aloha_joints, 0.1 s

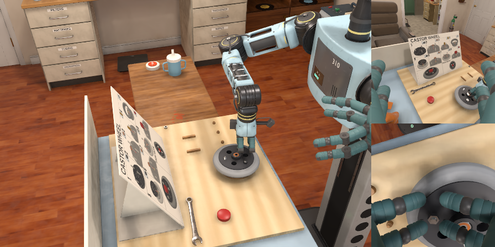R joints 68 27 -86 114 69 -92 11, 359 -32 63, 0 0 -100, 25 97 0, 13, tips 19 -15 109, 19 14 109, -19 14 109, -19 -14 109. L joints -4 48 72 134 -68 91 -90, 334 346 445, 78 -56 -27, -55 -83 11, 112, tips 19 66 131, 19 -66 131, -19 -66 131, -19 66 131. Torso joints 740. Base. Camera 721 883 942, -14 -78 -62, -98 21 -4
[-0.063, 0.840, 1.264, 2.343, -1.183, 1.580, -1.567, 1.00, 0.019, 0.066, 0.131, 0.019, -0.066, 0.131, -0.019, -0.066, 0.131, -0.019, 0.066, 0.131, 1.186, 0.468, -1.508, 1.987, 1.210, -1.605, 0.186, 0.11, 0.019, -0.015, 0.109, 0.019, 0.014, 0.109, -0.019, 0.014, 0.109, -0.019, -0.014, 0.109, 0.740, 0.000, 0.000, 0.000]

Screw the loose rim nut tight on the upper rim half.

[-0.064, 0.840, 1.264, 2.343, -1.183, 1.580, -1.568, 1.00, 0.019, 0.066, 0.131, 0.019, -0.066, 0.131, -0.019, -0.066, 0.131, -0.019, 0.066, 0.131, 1.235, 0.506, -1.551, 2.010, 1.243, -1.565, -0.390, 0.12, 0.019, -0.015, 0.109, 0.019, 0.015, 0.109, -0.019, 0.015, 0.109, -0.019, -0.014, 0.109, 0.740, 0.000, 0.000, 0.000]
